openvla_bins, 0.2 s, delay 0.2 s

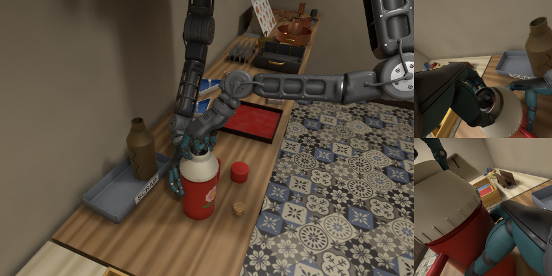R -42 145 926, 61 77 -17, -70 43 -57, 96, tips 16 -13 122, 21 104 125, 4 101 125, -13 97 122. L -21 36 823, -2 79 62, 90 -25 35, 52, tips 16 -14 124, 24 -81 125, 6 -81 125, -10 -40 61. Base. Camera 802, 3 -78 -63

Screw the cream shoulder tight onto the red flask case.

128 128 128 128 128 128 228 128 128 128 128 128 128 128 128 128 128 128 128 128 128 127 127 176 167 105 128 134 129 128 125 128 128 125 129 128 127 127 128 128 128
